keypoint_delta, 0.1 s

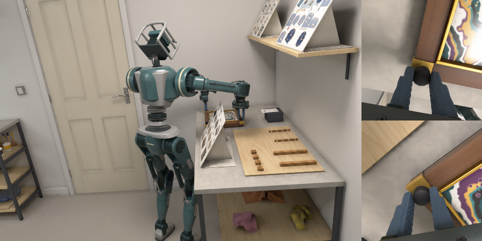R 364 700 1946, 0 100 0, -89 0 46, 23. L 136 703 2259, 0 100 0, -7 0 -100, 23. Base. Camera 770, -3 33 94, 99 11 0

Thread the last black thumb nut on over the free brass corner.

R500504500490499502509499497 L500503500499500510502500490
